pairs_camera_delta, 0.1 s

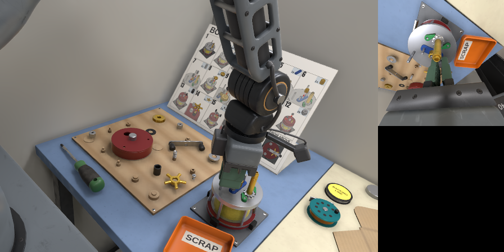R 77 97 551, -16 84 52, -6 52 -85, 8. Base. Camera 455, 15 -84 -52

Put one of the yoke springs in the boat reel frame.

position x=+0 y=+1 z=+0 rotation rx=+0.0 ry=+0.0 rz=+0.1 grip=+15 | base forward=+0 left=+0 turn_left=+0.0
